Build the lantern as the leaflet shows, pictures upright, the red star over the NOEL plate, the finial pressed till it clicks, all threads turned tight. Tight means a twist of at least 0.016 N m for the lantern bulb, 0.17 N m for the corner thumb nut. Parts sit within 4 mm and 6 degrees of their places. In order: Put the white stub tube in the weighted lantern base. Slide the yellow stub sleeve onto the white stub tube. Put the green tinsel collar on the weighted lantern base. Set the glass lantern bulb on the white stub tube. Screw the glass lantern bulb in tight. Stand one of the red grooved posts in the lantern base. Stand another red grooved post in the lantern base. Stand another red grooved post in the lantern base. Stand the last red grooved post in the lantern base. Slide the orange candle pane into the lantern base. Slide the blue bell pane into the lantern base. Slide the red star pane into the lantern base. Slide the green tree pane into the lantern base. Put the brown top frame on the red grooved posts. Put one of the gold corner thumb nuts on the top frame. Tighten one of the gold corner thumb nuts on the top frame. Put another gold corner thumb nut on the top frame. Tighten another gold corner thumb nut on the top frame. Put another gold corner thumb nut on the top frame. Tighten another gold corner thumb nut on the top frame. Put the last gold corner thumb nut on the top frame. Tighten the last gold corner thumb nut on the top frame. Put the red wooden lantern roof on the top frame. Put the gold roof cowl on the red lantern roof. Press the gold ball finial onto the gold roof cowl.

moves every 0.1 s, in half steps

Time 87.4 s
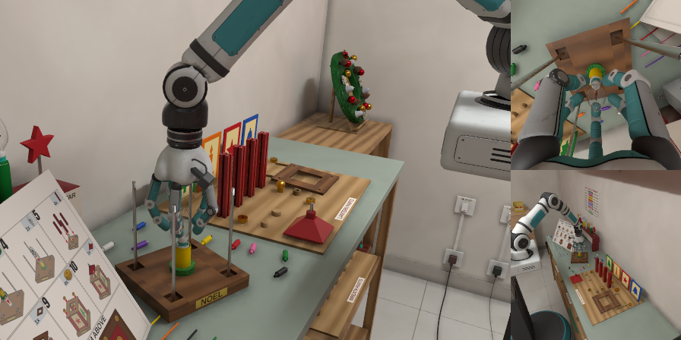C520 R475597450500600500406500535043t500471647i528491646m517524646r483524646l472491646e548463457

R502498501500392500500
R502496501502392501500
R503496502502392501500
R504496500500392500500
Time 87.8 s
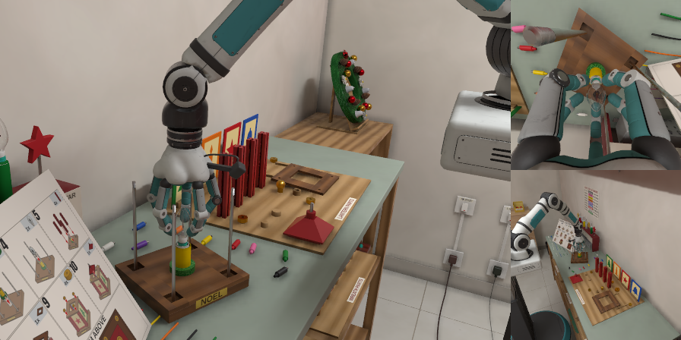C520 R475597450500600500410500457043t500471647i528491646m517524646r483524646l472491646e548463457

R503498499500412500500
R502498501500454500500
hold
hold
hold
